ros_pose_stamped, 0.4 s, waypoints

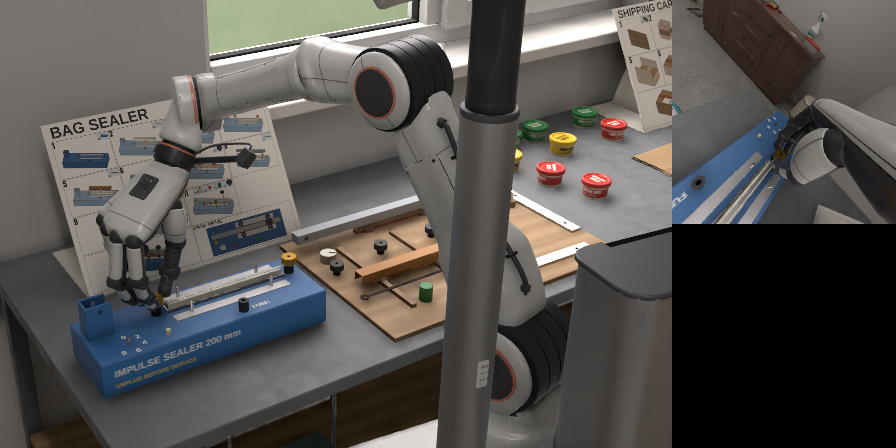R 528 325 102, -1 -1 -100, -44 90 -1, 15, tips 20 49 176, 34 85 177, 9 86 177, -14 57 86, -30 57 77. Base. Camera -729 631 887, 80 -39 -47, -43 -90 1
pose: {position: {x: 0.5283, y: 0.3246, z: 0.1020}, orientation: {x: 0.226, y: -0.974, z: 0.005, w: 0.008}}
gripper: {position: 0.0153}
thumb: {thumb_x: 0.0202, thumb_y: 0.0485, thumb_z: 0.1760}
index: {index_x: 0.0339, index_y: 0.0847, index_z: 0.1774}
middle: {middle_x: 0.0092, middle_y: 0.0855, middle_z: 0.1773}
ring: {ring_x: -0.0135, ring_y: 0.0572, ring_z: 0.0856}
little: {little_x: -0.0298, little_y: 0.0570, little_z: 0.0770}
base: {forward: 0.0000, left: 0.0000, turn_left: 0.000}

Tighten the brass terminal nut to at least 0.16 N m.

pose: {position: {x: 0.5262, y: 0.3244, z: 0.1021}, orientation: {x: -0.145, y: -0.989, z: 0.002, w: -0.002}}
gripper: {position: 0.0009}
thumb: {thumb_x: 0.0229, thumb_y: 0.0624, thumb_z: 0.1719}
index: {index_x: 0.0325, index_y: 0.0796, index_z: 0.1760}
middle: {middle_x: 0.0089, middle_y: 0.0781, middle_z: 0.1746}
ring: {ring_x: -0.0146, ring_y: 0.0587, ring_z: 0.0804}
little: {little_x: -0.0302, little_y: 0.0586, little_z: 0.0730}
base: {forward: 0.0001, left: 0.0003, turn_left: 0.000}
